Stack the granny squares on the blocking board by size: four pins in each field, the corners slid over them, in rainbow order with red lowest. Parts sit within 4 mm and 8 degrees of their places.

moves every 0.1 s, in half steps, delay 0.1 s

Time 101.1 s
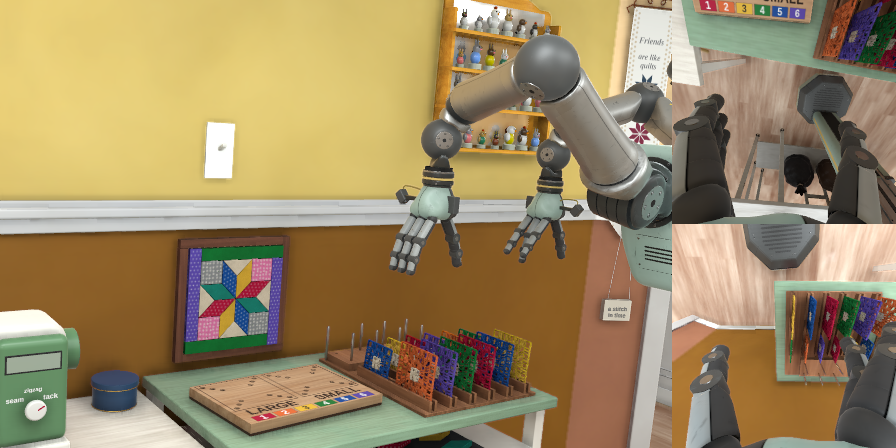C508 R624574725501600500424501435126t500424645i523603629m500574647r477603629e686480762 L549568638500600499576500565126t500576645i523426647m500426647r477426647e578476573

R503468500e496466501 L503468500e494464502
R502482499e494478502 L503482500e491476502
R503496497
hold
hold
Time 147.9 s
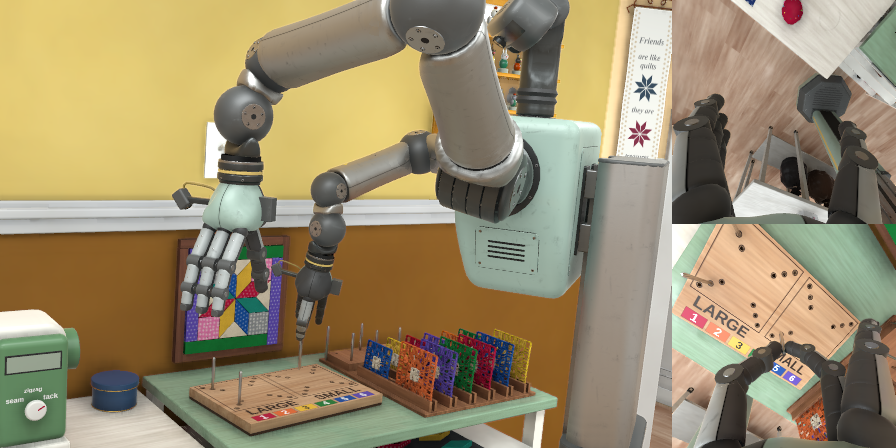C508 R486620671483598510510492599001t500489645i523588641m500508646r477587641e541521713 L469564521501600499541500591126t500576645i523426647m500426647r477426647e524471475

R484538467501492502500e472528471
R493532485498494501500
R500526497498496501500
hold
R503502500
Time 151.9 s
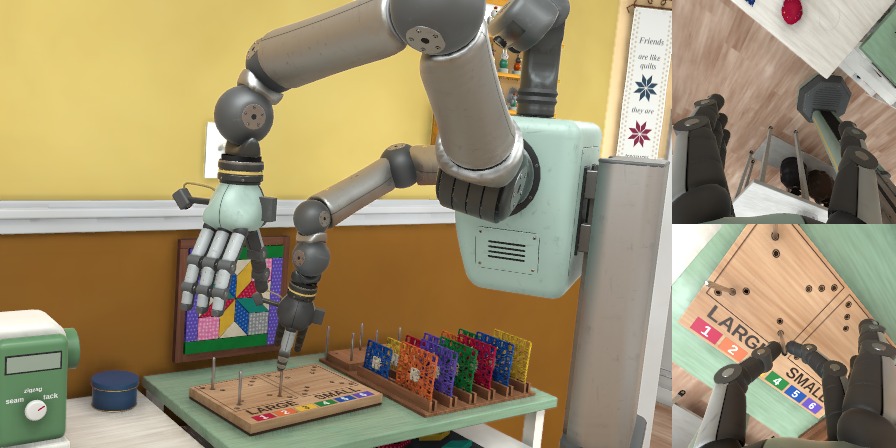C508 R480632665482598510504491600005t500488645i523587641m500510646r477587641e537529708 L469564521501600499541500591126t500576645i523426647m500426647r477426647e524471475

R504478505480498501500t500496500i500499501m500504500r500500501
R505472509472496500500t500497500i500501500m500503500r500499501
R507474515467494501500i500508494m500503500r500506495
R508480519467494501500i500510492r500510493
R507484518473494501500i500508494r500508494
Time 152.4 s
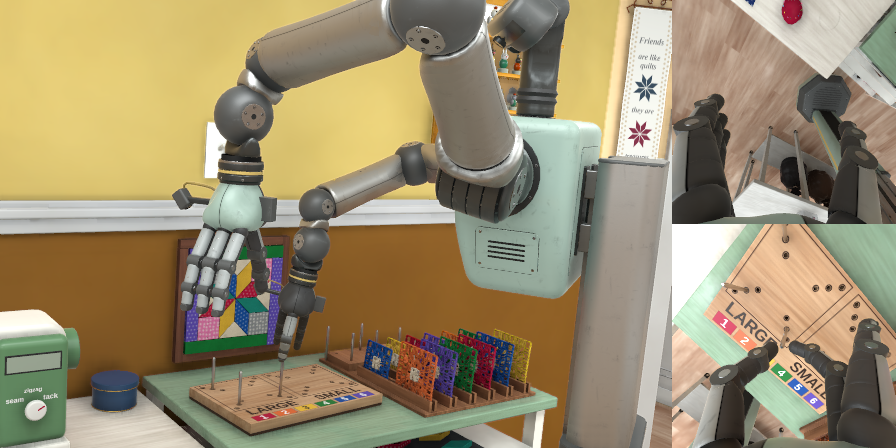C508 R481627666483597486501514599012t500484645i523588640m500514646r477588640e550528720 L469564521501600499541500591126t500576645i523426647m500426647r477426647e524471474

R504488512481496502500i500514489r500513490
R502492506488498502500r500509492
Ri500509492
Ri500504496r500504497
R504500502i500502498r500502498
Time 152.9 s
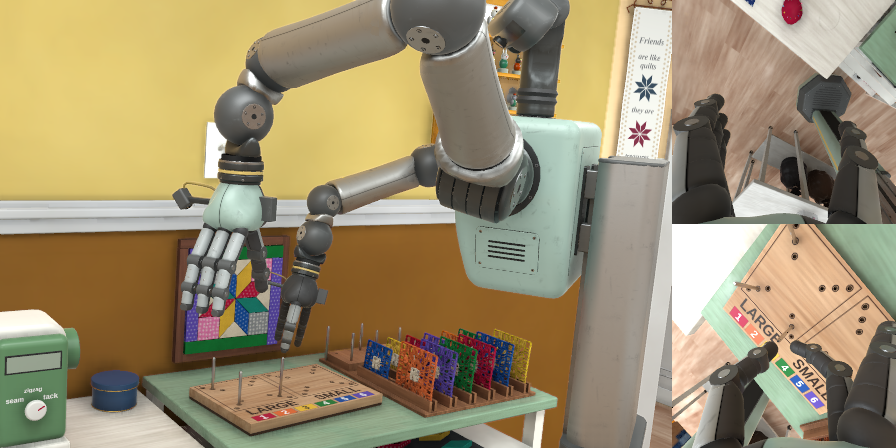C508 R481625668482595474498526596013t500484645i523601631m500515646r477598633e554528723 L469564521501600499541500591126t500576645i523426647m500426647r477426647e524471474

Rr500504496
Rr500504497
hold
hold
R500506503
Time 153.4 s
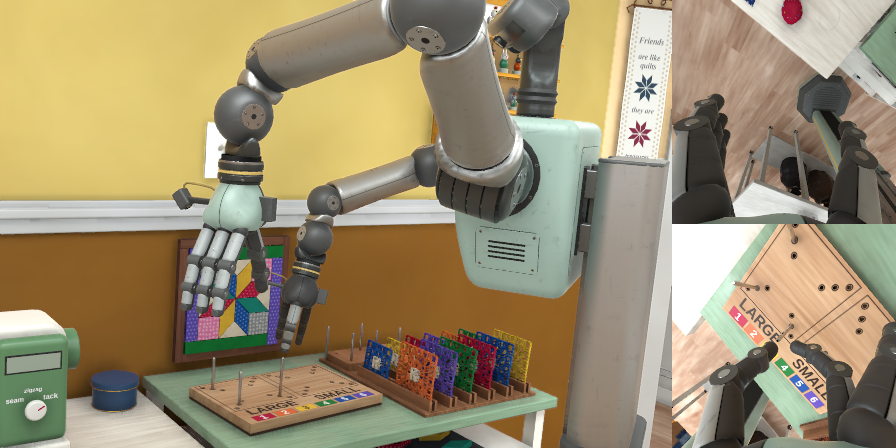C508 R481625669482595474498526597013t500484645i523603629m500515646r477603629e554528723 L469564521501600499541500591126t500576645i523426647m500426647r477426647e524471474

R498514507
R498518507
R501520504
R501526502
R505534503
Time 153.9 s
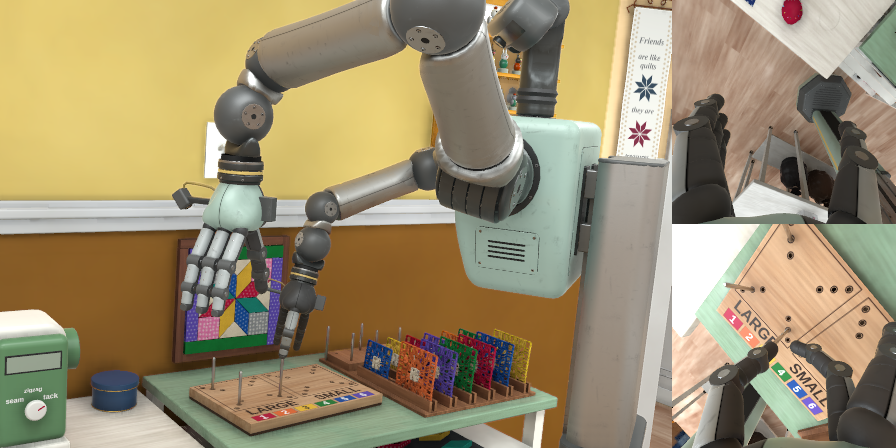C508 R480630669482595473498527596013t500484644i523603629m500515646r477603629e554531722 L470564521501600499541500591126t500576645i523426647m500426647r477426647e524471474

R507534505t500499501
R505530503
R504522502
Rt500498502
hold
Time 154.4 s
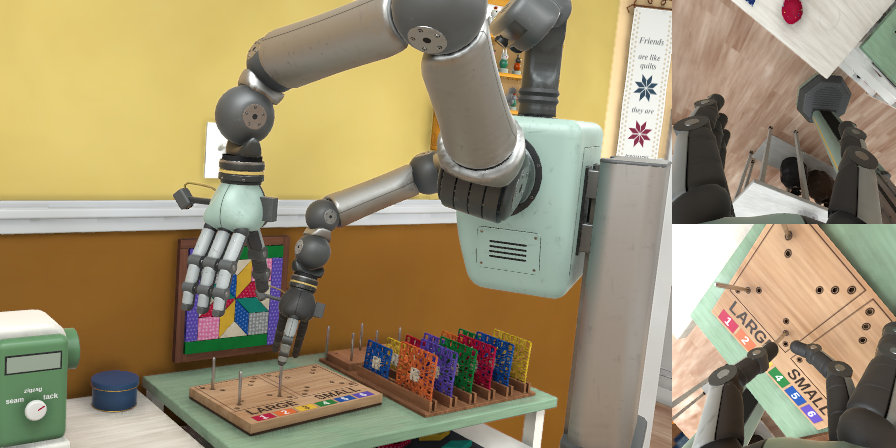C508 R480632670481594473498527596013t500484644i523603629m500515646r477603629e554533722 L470564521501600500541500591126t500576645i523426647m500426647r477426647e524471475

hold
R507512502
R506504501
R504498499t500498502
R503492497t500496502m500503500
R502484499502502499500t500495502
R504476502503504500500t500495501
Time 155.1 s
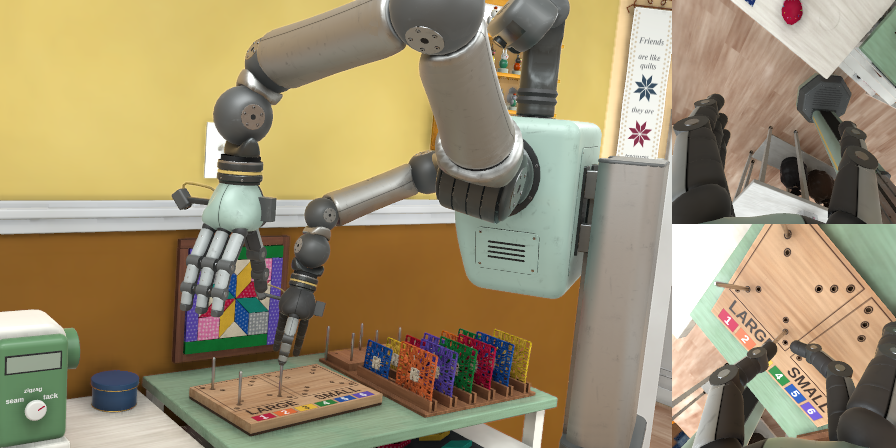C508 R480631670482595474499526596018t500481646i523603629m500516646r477603629e553531722 L469564521501600499541500591126t500576645i523426647m500426647r477426647e524471475

R514466511504506499500t500499499
R526462525506510498500
R539472548506512498500
R553488565507514497500t500501499
R564496577509514498500
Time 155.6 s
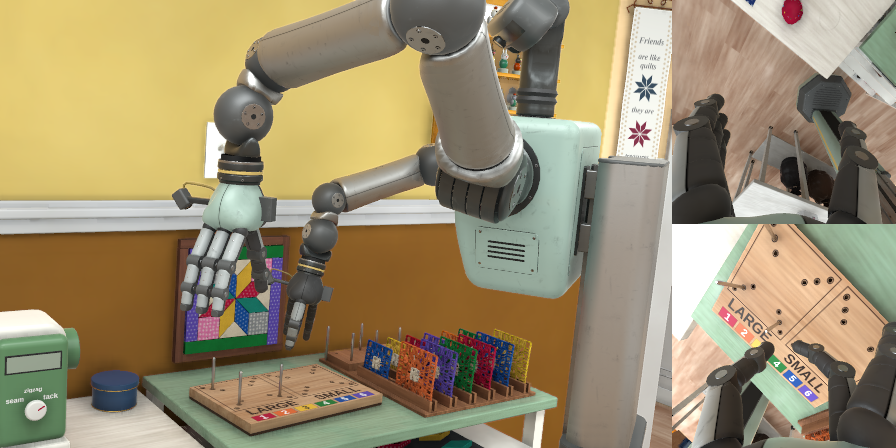C508 R486624678482596480507522597020t500480645i523603629m500518646r477603629e562527727 L469564521501600500541500591126t500576645i523426647m500426647r477426647e524471474

R567498582509514498500e568484530
R567500582507516497500
R568498581509516495500
R568498581510514497500
R567500582509516498500
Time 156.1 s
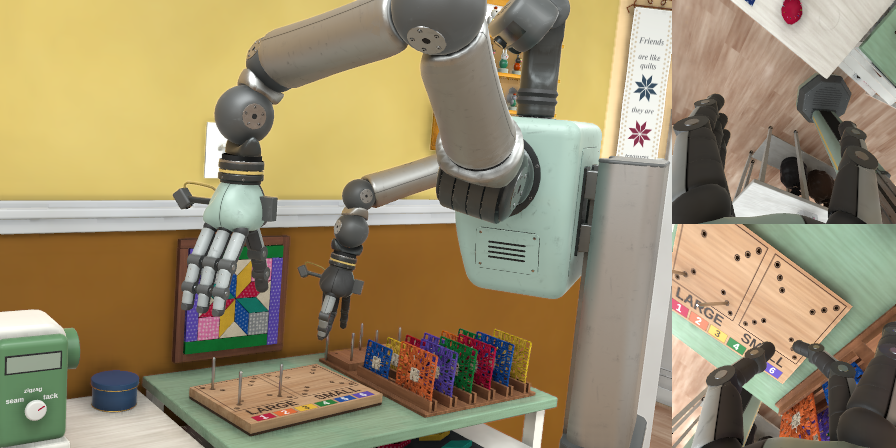C508 R504623700482598491521513597020t500480645i523603629m500518646r477603629e582524734 L470563521501600499541500591126t500576645i523426647m500426647r477426647e524471475

R567500582509516498500
R567498580510514497500
R568498581509514495500
R567498582509516495500
R565498581509516498500
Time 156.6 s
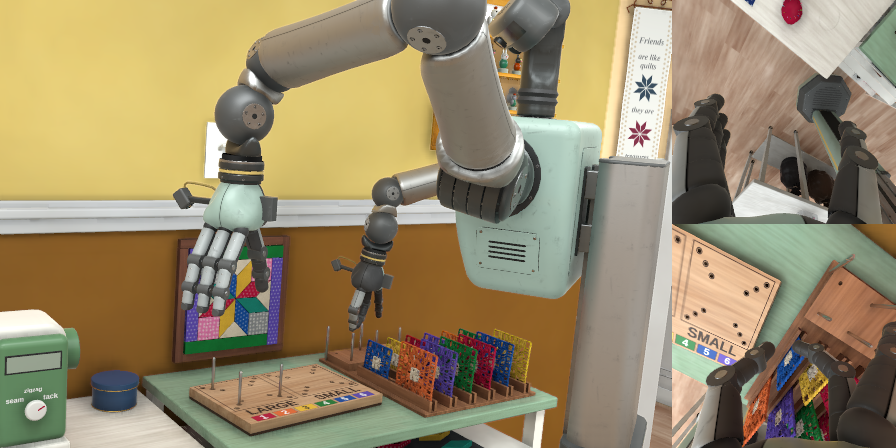C508 R524623726485599503537503593020t500480645i523603629m500518646r477603629e602523736 L470563521501600499541500591126t500576645i523426647m500426647r477426647e524471475

R565498581509516498500
R567498580510516497500
R565498581510514497500
R562500576509514498500
R556500566507514497500
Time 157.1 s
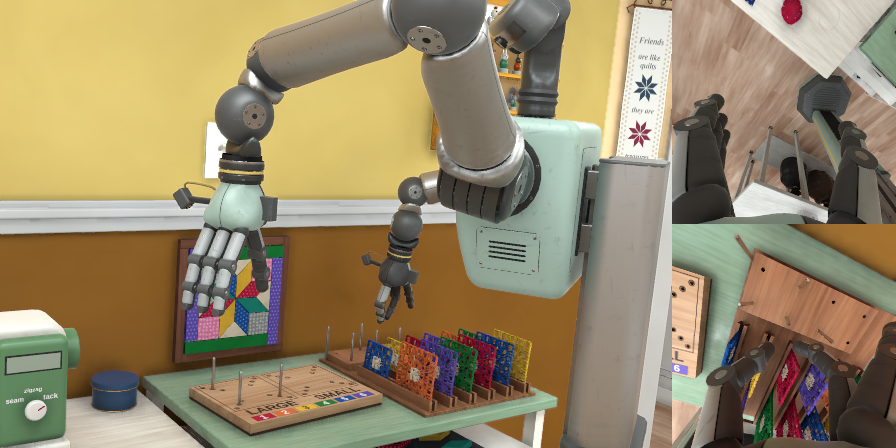C508 R539623746487598512549496587020t500480645i523603629m500518646r477603629e618523734 L470563521501600499541500591126t500576645i523426647m500426647r477426647e524471475

R543508550507512497500
R528518534506510498500
R514522517504506499500
R507518505504504499500
R502510499503502500500
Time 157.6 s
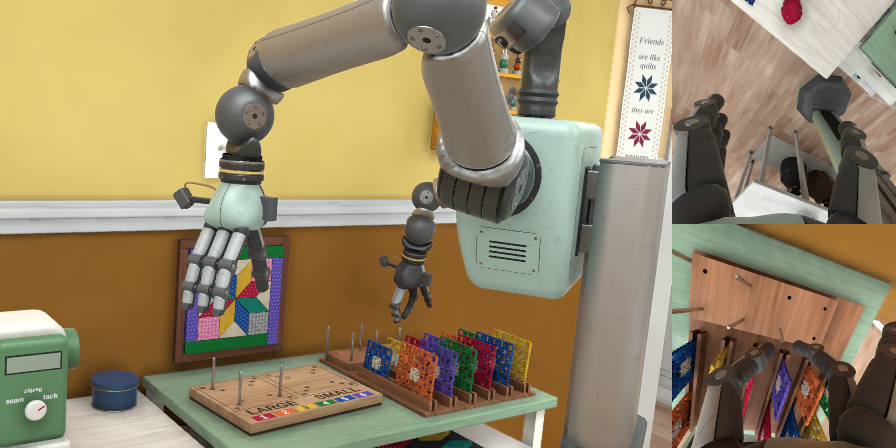C508 R548627757491598518556490582020t500480645i523603629m500518646r477603629e620524734 L470563521501600499541500591126t500576645i523426647m500426647r477426647e524471475

hold
hold
hold
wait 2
R500498497
hold
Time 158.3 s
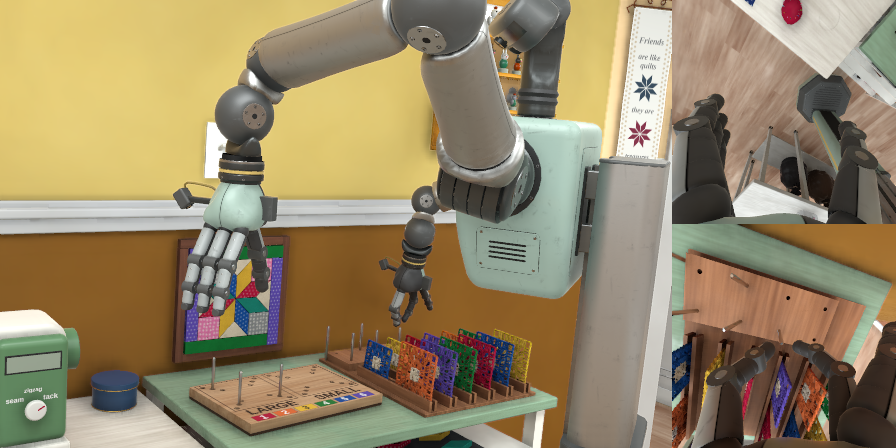C508 R548628757491598519557490582020t500480645i523603629m500518646r477603629e620524734 L470563521501600499541500591126t500576645i523426647m500426647r477426647e524471475

hold
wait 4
R502504499t500503500m500497500
R503512497t500503499i500499501m500495499r500499501e490498503
R503522497t500501500i500500501m500499500r500499500e487498503
R500526500t500503500m500498500r500499500
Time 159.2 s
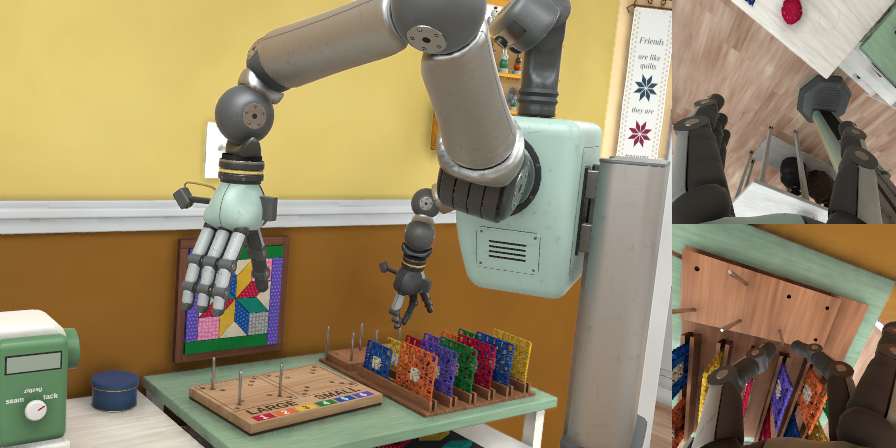C508 R548631757491598519557490582015t500482644i523603629m500515646r477602630e619523734 L470563521501600499541500591126t500576645i523426647m500426647r477426647e524471475

R502524499t500504501m500496501r500501499
R502516499t500504500
Rt500505500m500495500r500501500
Rt500505500i500501499m500494500
R502498499t500505500m500494500
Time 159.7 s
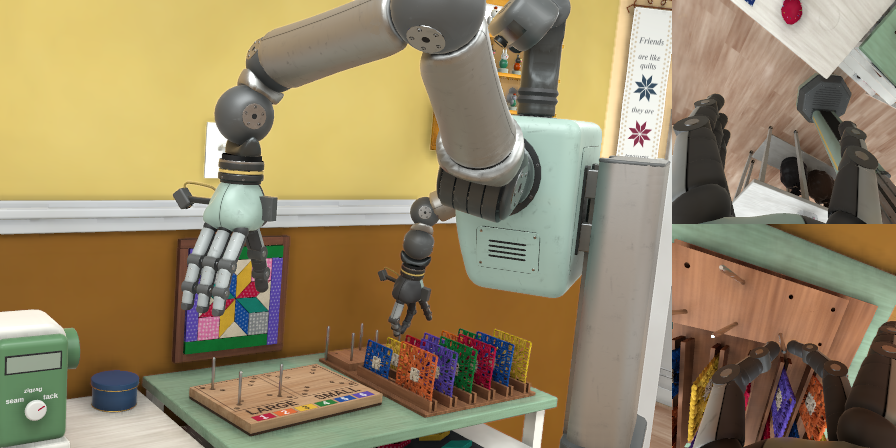C508 R548635757491598519557490582005t500487645i523601630m500510647r477603628e617524734 L470563521501600499541500591126t500576645i523426647m500426647r477426647e524471475

Rt500505500m500494500
Rt500502498i500501499m500495497
Rt500505497i500499501m500490494r500497503
R502498499t500507496i500495504m500487493r500493506
R502488499i500492506m500489494r500492506
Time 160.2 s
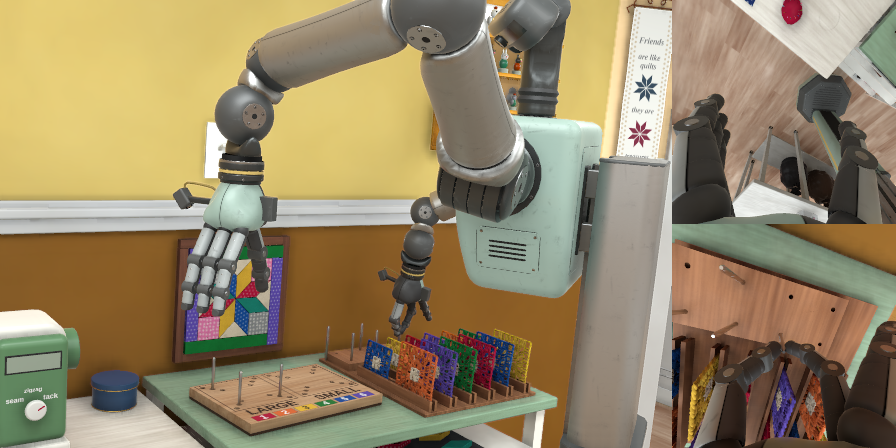C508 R548635757491598519557490582002t500488645i523598633m500508646r477599633e617524734 L470564521501600499541500591126t500576645i523426647m500426647r477426647e524471475

R502474499t500508497i500492506m500489495r500493506
R503452497i500493505r500494505
R500430497500498500500i500493504r500493504
R499412496500496500500i500493504
R497404493500494500500i500493504r500497502
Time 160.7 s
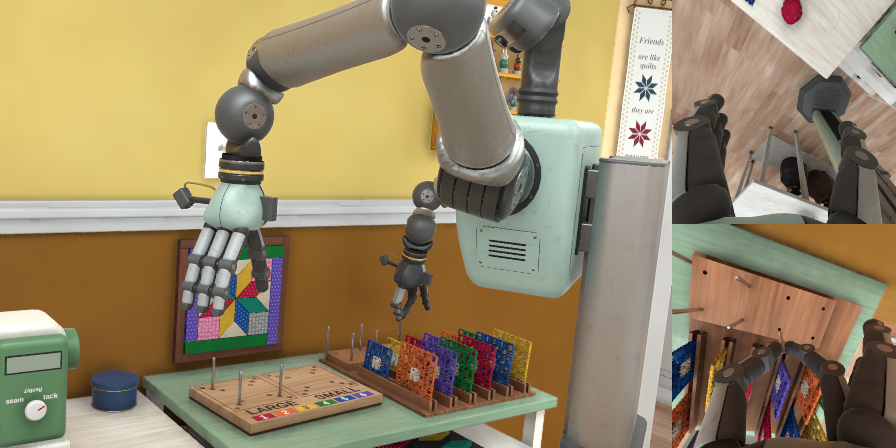C508 R548620756490598519556490583001t500489645i523587640m500508646r477587641e623522733 L470563521501600499541500591126t500576645i523426647m500426647r477426647e524471475

R483416483499494498500i500493504
R468438470499492498500
R447468453500490500500i500495502r500503498
R431490440500488500500
R423502431499488498500i500497501e419488514 Le500500500
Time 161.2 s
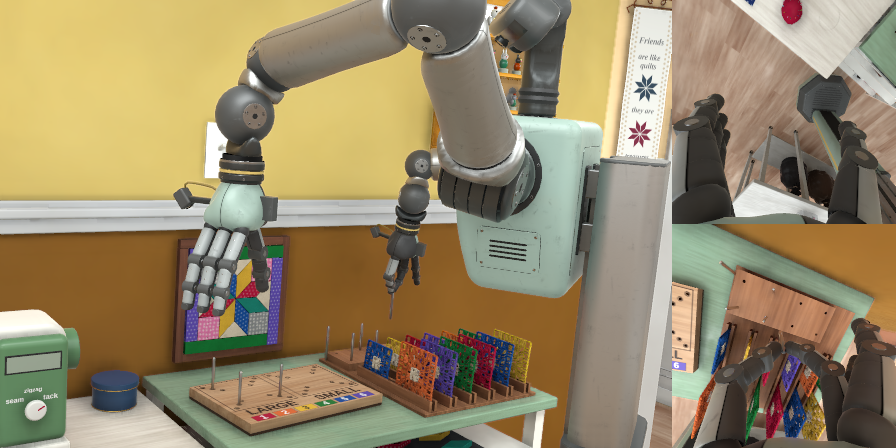C508 R537607747489598518548490587001t500489645i523579644m500508646r477586642e616520735 L470563521501600499541500591126t500576645i523426647m500426647r477426647e524471475

R419506429500488500500
R419506429500488500500
R424510428500488500500
R422510429498488501500
R422508429498490501500
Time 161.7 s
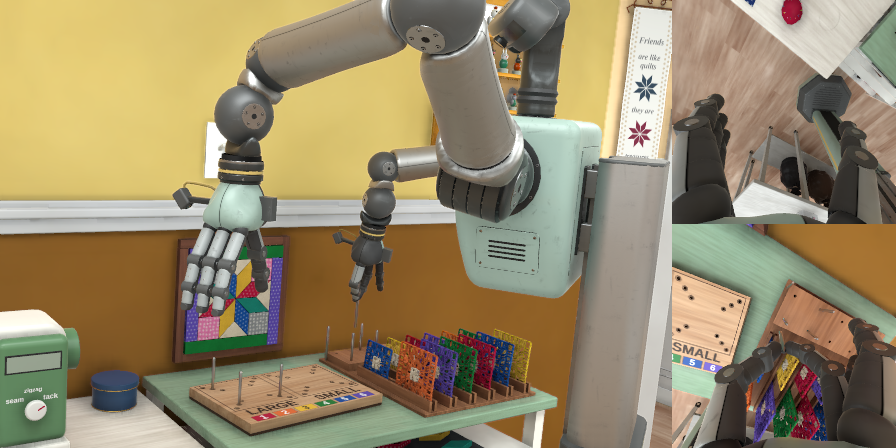C508 R514610727487598516538490592001t500489645i523578645m500508646r477586642e591518736 L469564521501600499541500591126t500576645i523426647m500426647r477426647e524471475

R423508431500490500500e407496483
R421508428500488500500e401498477
R422508432498488501500e411500472
R422508429498488501500
R421506430501488502500
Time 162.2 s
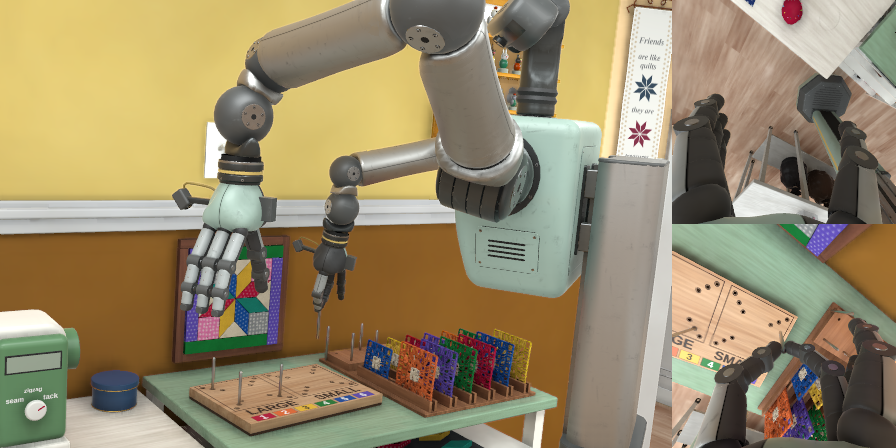C508 R490612706486598513527491596001t500489645i523578645m500508646r477586642e565518729 L469564521501600499541500591126t500576645i523426647m500426647r477426647e524471475

R422508429501488502500
R423508431498488501500
R426510434498488501500
R434524440500490500500
R444536450500490500500
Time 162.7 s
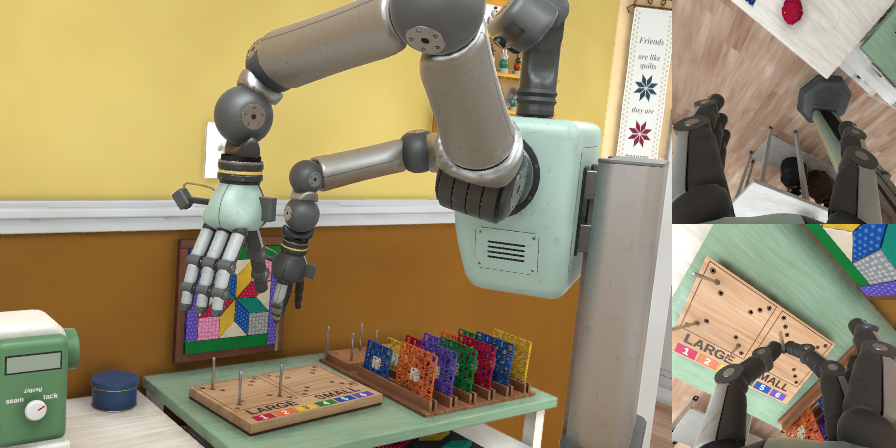C508 R471616689485598512517491598001t500489645i523578645m500508646r477586642e543521715 L469564521501600499541500591126t500576645i523426647m500426647r477426647e524471475

R462548466500492503500
R482550484500496503500
R495540494
R500524500
hold
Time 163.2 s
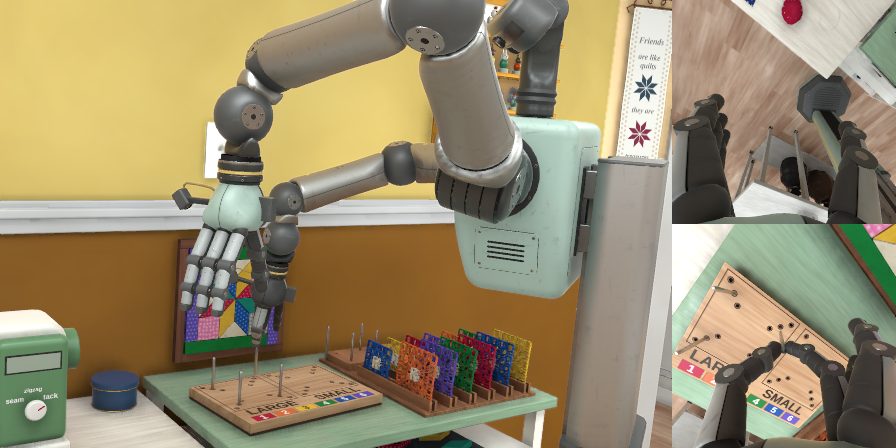C508 R465628684484598511514491599001t500489645i523578645m500508646r477586642e537528708 L469564521501600499541500591126t500576645i523426647m500426647r477426647e524471474

R503502500
hold
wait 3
R504498502
R505498503
hold
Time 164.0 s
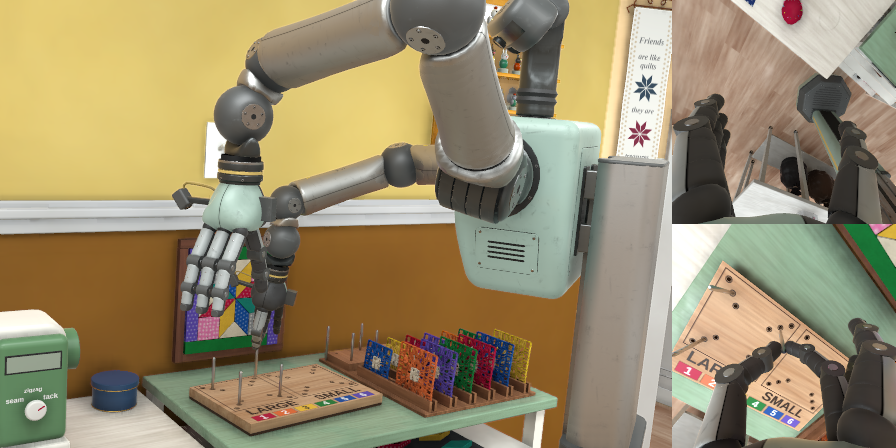C508 R465628684483598511514491599001t500489645i523578645m500508646r477586642e537528709 L469564521501600499541500591126t500576645i523426647m500426647r477426647e524471474

hold
hold
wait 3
R498502501502500499500
R493508501503500500500
R494512499
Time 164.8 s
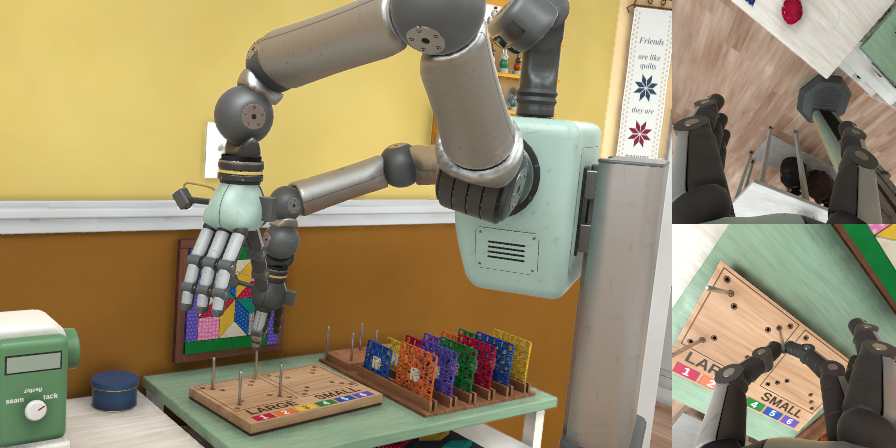C508 R464629684484598512514490599001t500489645i523578645m500508646r477586642e536529707 L469564521501600499541500591126t500576645i523426647m500426647r477426647e524471474

R498512501
R501508502
hold
hold
hold
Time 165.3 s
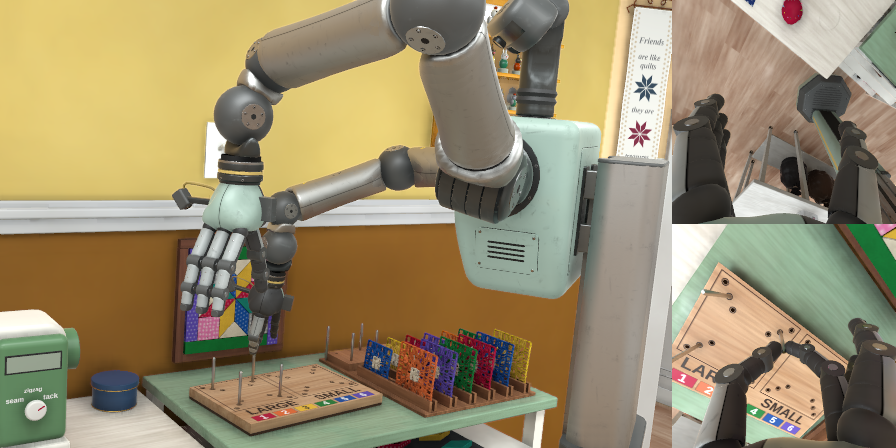C508 R463631684483598512514490599001t500489645i523578645m500508646r477586642e535530707 L469564521501600499541500591126t500576645i523426647m500426647r477426647e524471474

hold
R503504500
R503506500t500506498m500492497r500502499
R504504502500498503500t500502499m500497499r500501500
R504504502501498504500t500499500m500501500
R504502502501500502500
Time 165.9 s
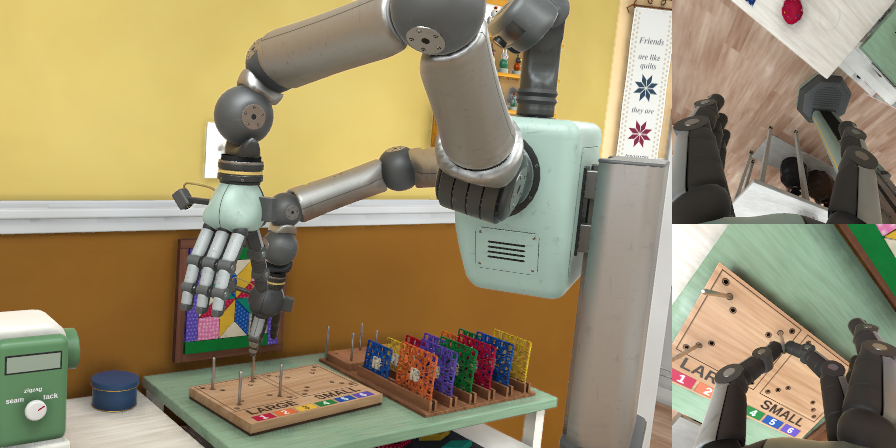C508 R464632684482597512513490599004t500488645i523578645m500509647r477586642e536530707 L469564521501600499541500591126t500576645i523426647m500426647r477426647e524471475

R503502500499500496500t500498500
R503496500495500497500m500501500
R503488500490498500500t500496500i500502499m500503500
R504478505480496504500t500496500m500505500r500502499
R505472509473496504500i500504498r500504498
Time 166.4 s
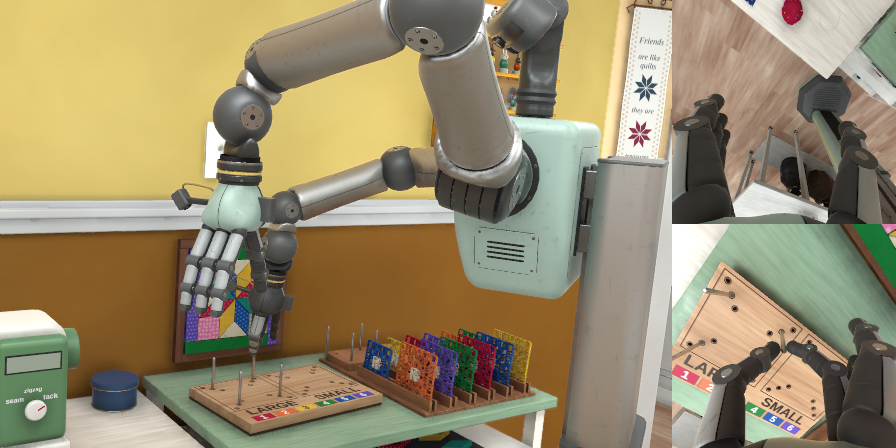C508 R463630684483598504512498599009t500485645i523579644m500512647r477586642e539530710 L469564521501600500541500591126t500576645i523426647m500426647r477426647e524471474

R508474517467496504500t500499500i500509495r500507495
R508478519467494504500i500513493
R507484518473494504500i500513492r500511492
R504488512480496504500i500512492
R503492507t500499500i500511492r500508494
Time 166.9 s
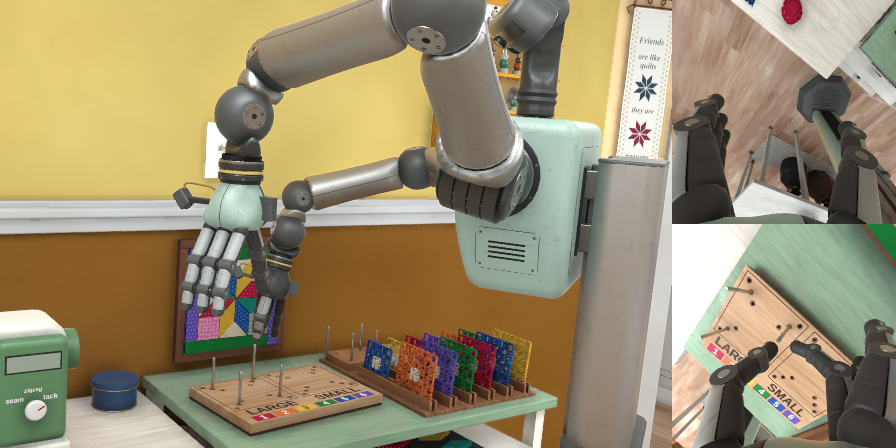C508 R465625688480595478507524597013t500484645i523594636m500515647r477595636e548530718 L469564521501600499541500591126t500576645i523426647m500426647r477426647e524471474

R503496503496500501500r500504496
Ri500505496r500504496
hold
Rr500504496
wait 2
R501506504
R498512507
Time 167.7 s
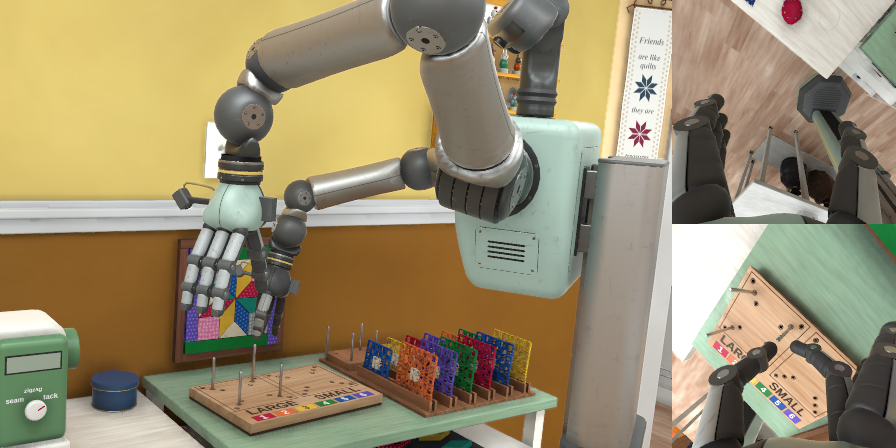C508 R464625688480595476507526596014t500483645i523602630m500515647r477596635e549530718 L469564521501600499541500591126t500576645i523426647m500426647r477426647e524471474

R499518506
R501522504
R504528502
R507532502
R510536502t500500501
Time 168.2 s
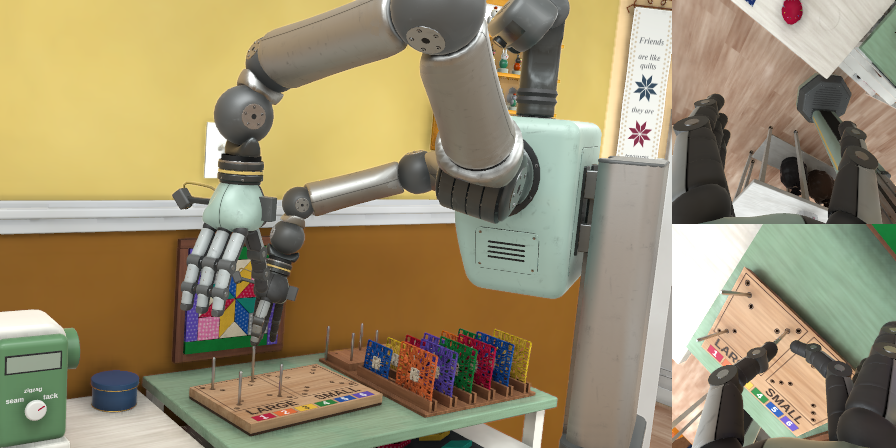C508 R464630689479595475507527596013t500484644i523602630m500515647r477596635e548533717 L470564521501600500541500591126t500576645i523426647m500426647r477426647e524471474

R509538505
R508532504t500499502
hold
Rt500498503
Rt500497503
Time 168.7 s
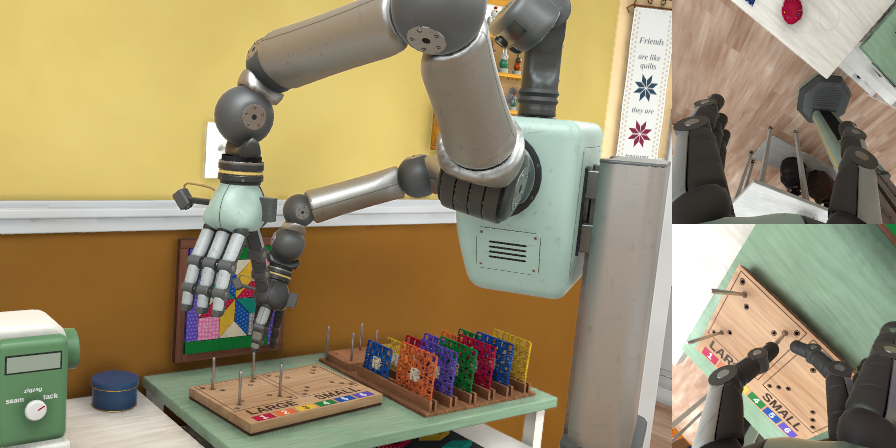C508 R464632689479594475506527596012t500485643i523602630m500515647r477596635e548534717 L469564521501600500541500591126t500576645i523426647m500426647r477426647e524471475

hold
R507510499t500496503
R506502501t500496503
R503498500t500496503
R502492499t500496502m500501500
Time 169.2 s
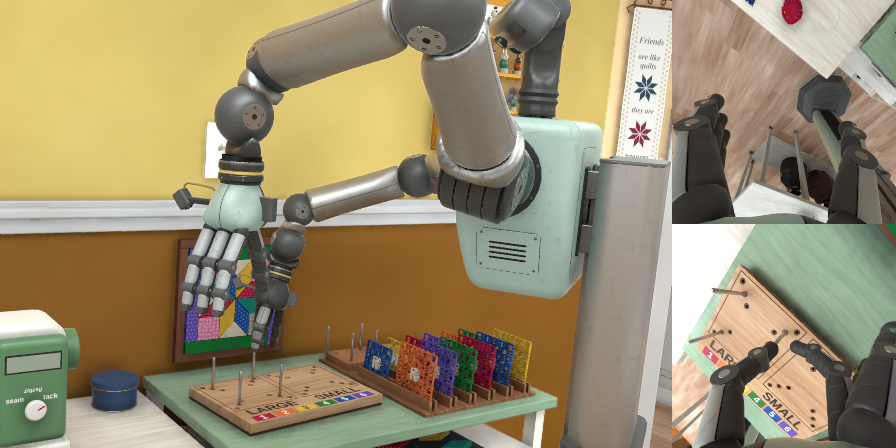C508 R464632689479595475507527596015t500483646i523602630m500515647r477596635e547534717 L469564521501600499541500591126t500576645i523426647m500426647r477426647e524471475

R504484499t500494501m500503500
R507474502504504499500
R516464513506508498500t500499499
R528462529507510497500t500501498
R546472550509512498500t500502498
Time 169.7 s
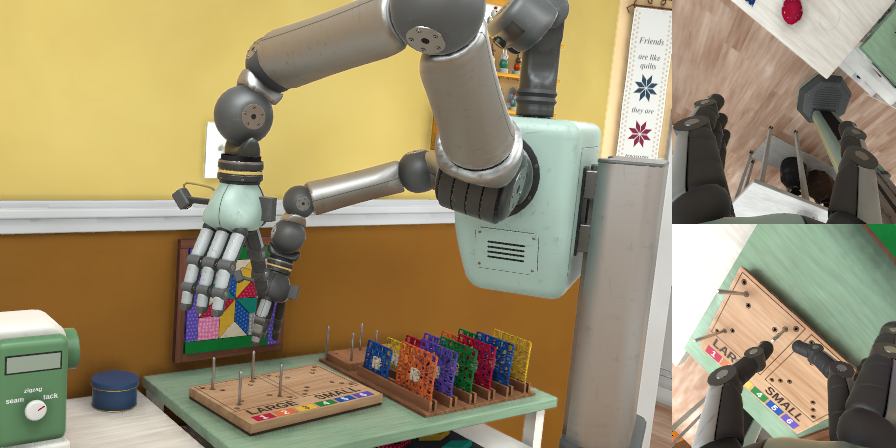C508 R466626691480596479511523597022t500478647i523602630m500517647r477596635e550529720 L469564521501600499541500591126t500576645i523426647m500426647r477426647e524471474

R561490566509512498500
R571498579510514497500
R574498582509514495500
R574498582509514495500
R575498583510514497500
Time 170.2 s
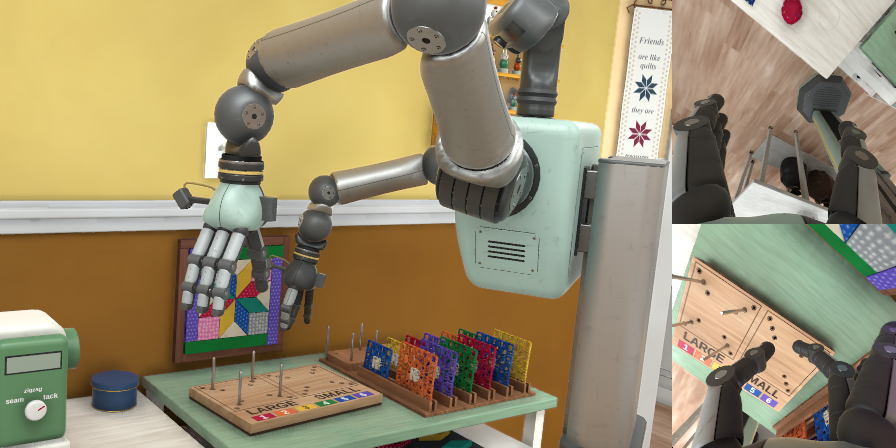C508 R483623711481598491524514596020t500480645i523602630m500518647r477596635e567527729 L470563521501600499541500591126t500576645i523426647m500426647r477426647e524471474

R575498583510514497500
R574498582510514497500e554486518
R575498583512516496500
R574498582512516496500
R573498577509514495500
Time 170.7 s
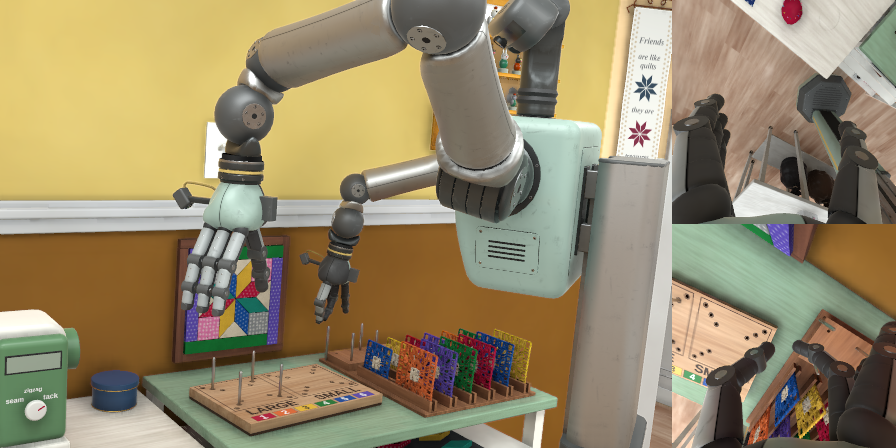C508 R504623736484599505539502592020t500480645i523602630m500518647r477596635e585524735 L470563521501600499541500591126t500576645i523426647m500426647r477426647e524471475

R573498580510514497500
R569498576510514497500
R565500571510512497500
R548510553507510497500
R535518536507510497500
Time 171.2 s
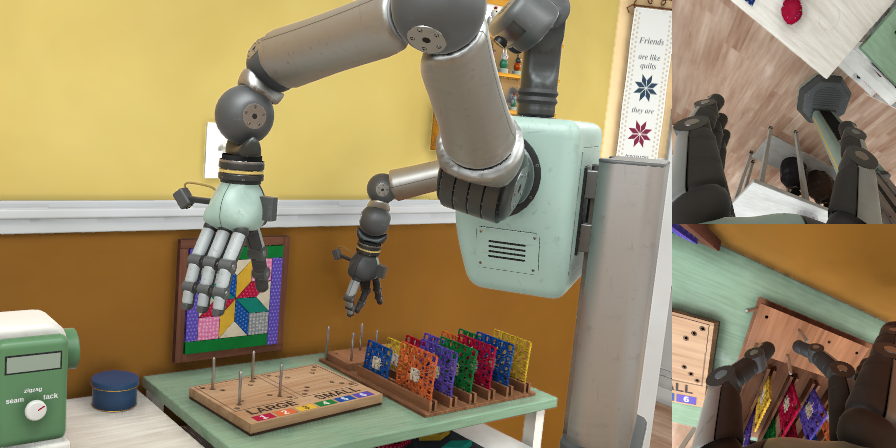C508 R522624756488598514549493587020t500480645i523602630m500518647r477596635e598524736 L470563521501600499541500591126t500576645i523426647m500426647r477426647e524471475

R518520519506508498500
R507518505
R502510499
R502502499
hold
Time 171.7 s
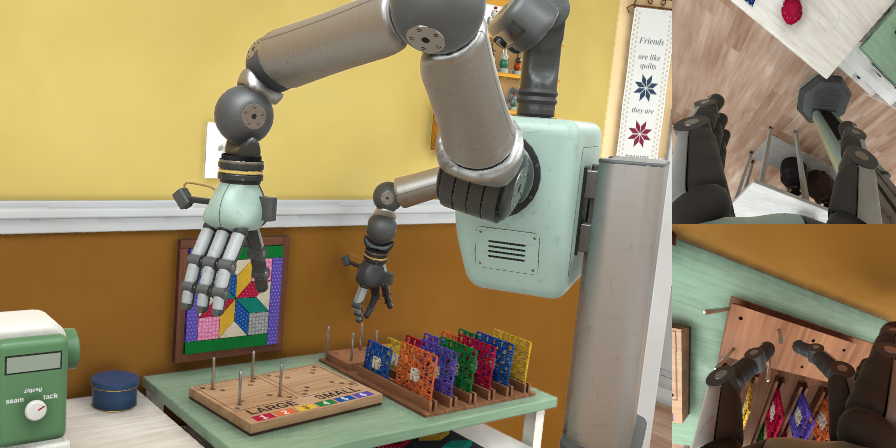C508 R524628759490598517552491585020t500480645i523602630m500518647r477596635e598525736 L469563521501600499541500591126t500576645i523426647m500426647r477426647e524471475

hold
hold
hold
R497498497
hold
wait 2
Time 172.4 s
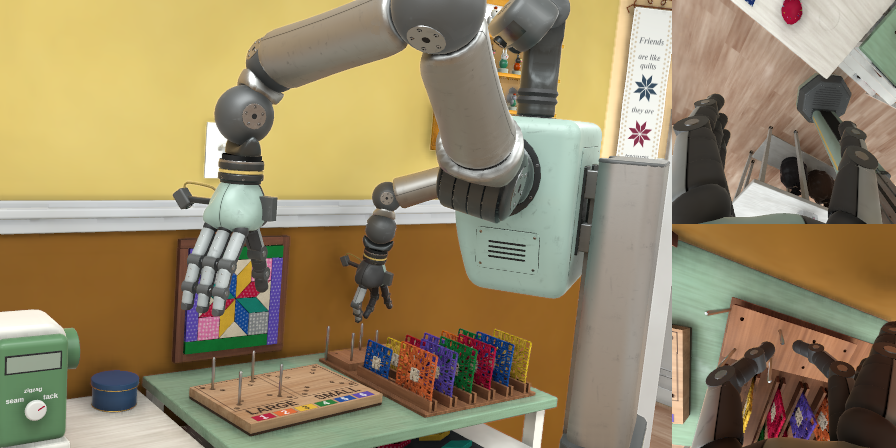C508 R524628759490598517552491585020t500480645i523602630m500518647r477596635e597525736 L470563521501600499541500591126t500576645i523426647m500426647r477426647e524471475

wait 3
R502504499t500503500m500497500r500506494
R502512499t500503499m500495498r500506495
R503524500t500501500m500498500r500506494
R503530500t500503500m500498500
R503524497t500504501m500497501
R502514499t500504500m500496500
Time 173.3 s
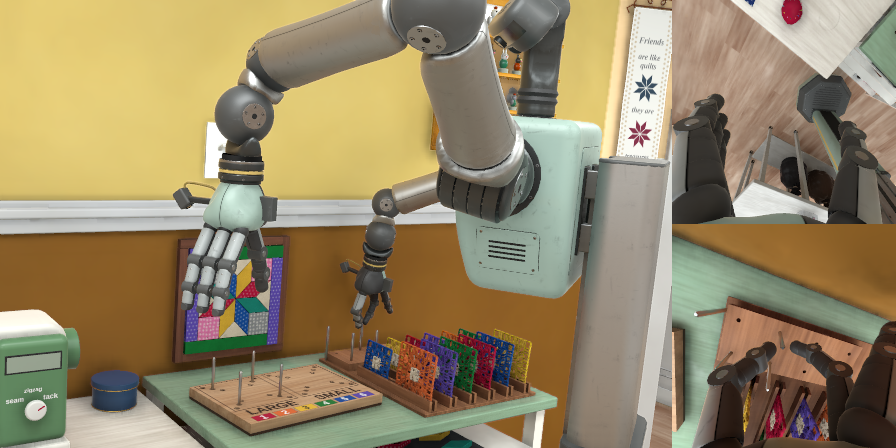C508 R523634759490598517552491585015t500483645i523602630m500515646r477599632e596527736 L470563521501600499541500591126t500576645i523426647m500426647r477426647e524471475

Rt500505500m500495500
R502500499t500505500m500495500
Rt500505500m500495500
Rt500505500m500495500
Rt500502499m500496498r500504496
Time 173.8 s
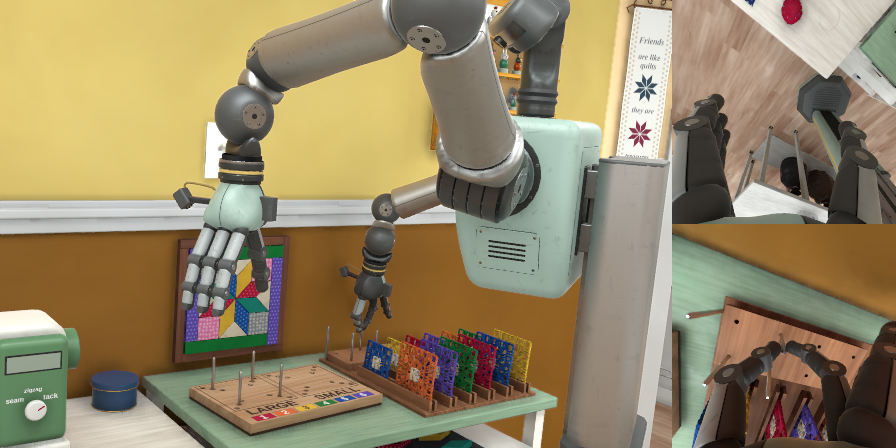C508 R524635759490598517552491585003t500488645i523602630m500509647r477598633e595528736 L470563521501600499541500591126t500576645i523426647m500426647r477426647e524471475

Rt500504498i500498501m500491496r500502498
R502498499t500507496i500494505m500487493r500498501
R502488499i500494505m500488494r500496503
R503472497t500509496i500494505m500488494r500495504
R505448493i500494505m500488495r500497502
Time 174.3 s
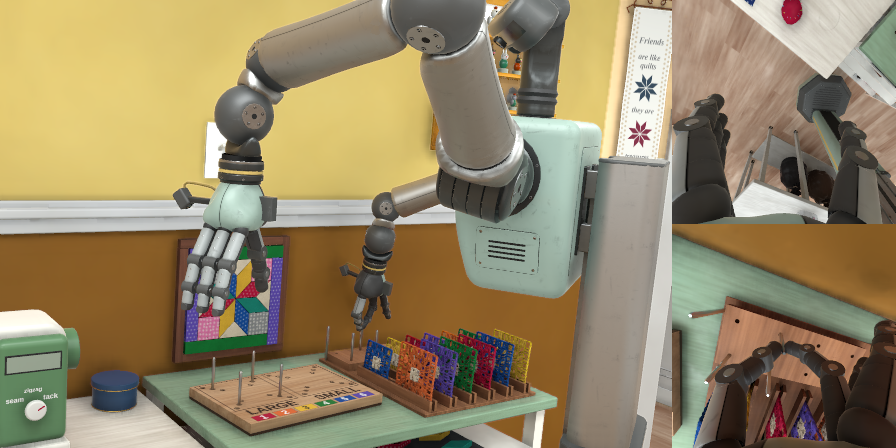C508 R524633759490598517552491585001t500489645i523596634m500508646r477591638e596527736 L469564521501600499541500591126t500576645i523426647m500426647r477426647e524471475

R508428488500498500500t500508497i500493505r500498501
R512410480500496500500i500493505e530466502 Le497498503
R515404467500492500500i500495503r500497502
R507418451500490500500i500496503r500495503
R492442437499490498500
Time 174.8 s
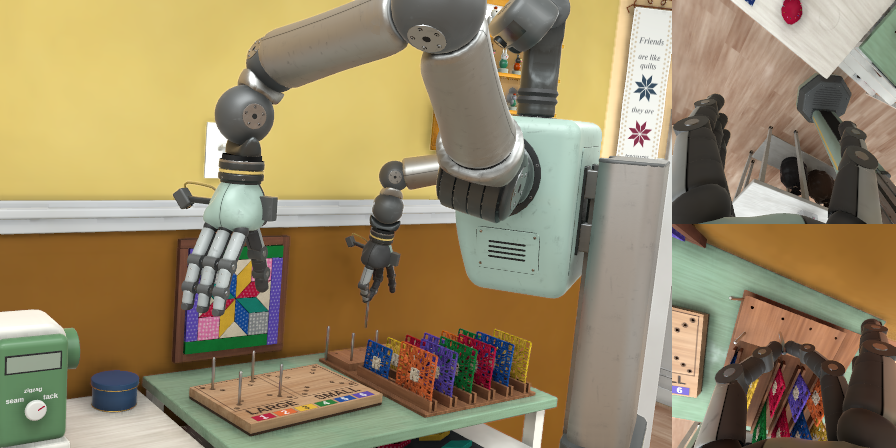C508 R526610752488598517548490587001t500489645i523588640m500508646r477588641e605519736 L470563521501600499541500591126t500576645i523426647m500426647r477426647e524471475

R474474420499488498500i500497502r500497501
R461496408499486498500i500501500r500498501
R458508400499486498500r500497501
R455512400500486500500r500496502e432498496
R455514400500484500500e425498494
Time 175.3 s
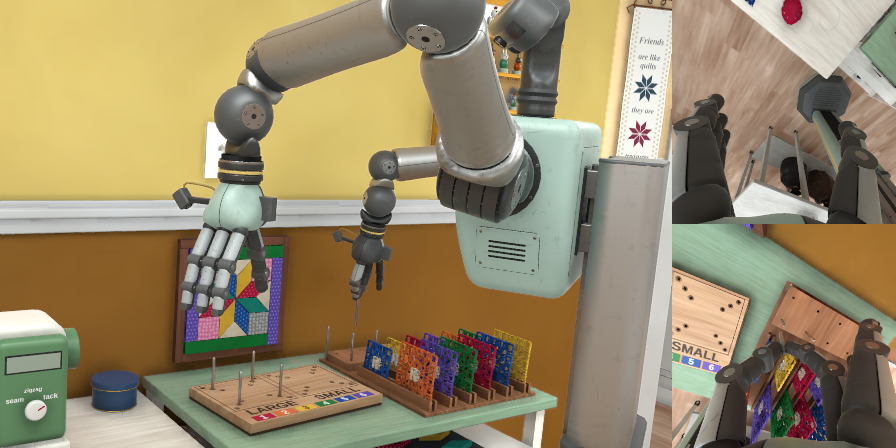C508 R516609727487598515536490593001t500489645i523588641m500508646r477582643e593519736 L469564521501600499541500591126t500576645i523426647m500426647r477426647e524471475

R455512400500484500500r500496502e419498489
R457514399498486501500e414488482
R457514399498486501500e413490478
R456512402500486500500e411500472
R458514403500484500500e411504466
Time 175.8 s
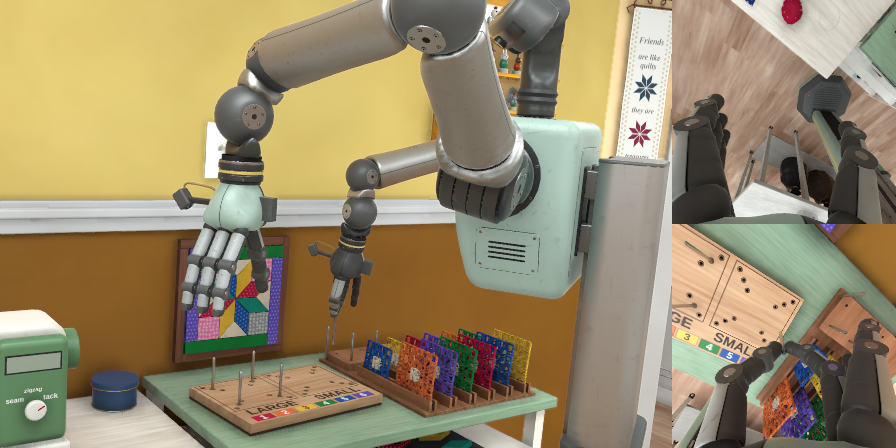C508 R503613699485598513523490597001t500489645i523587641m500508646r477579645e570517731 L469563521501600499541500591126t500576645i523426647m500426647r477426647e524471475

R460526412498486501500e418516466
R467538424498488501500
R479548448498490501500
R490554472500494500500
R498542491
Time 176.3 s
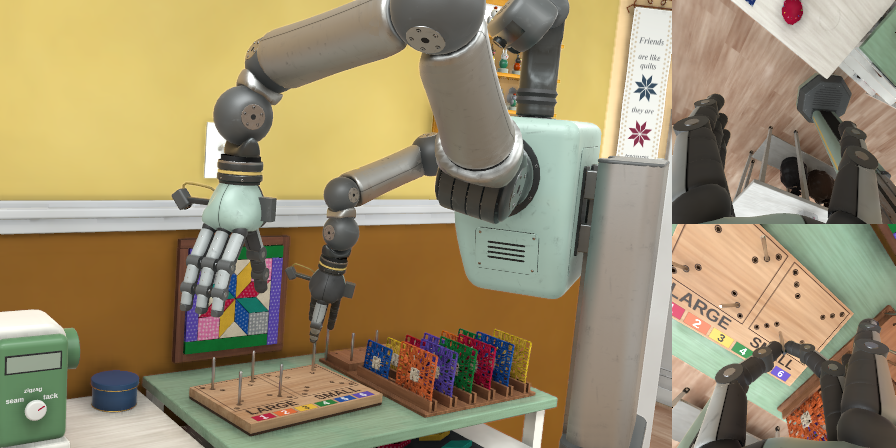C508 R495626681484598511513491599001t500489645i523587641m500508646r477578645e553524722 L469564521501600499541500591126t500576645i523426647m500426647r477426647e524471475

R502526499498498501500
R501512502
hold
hold
hold
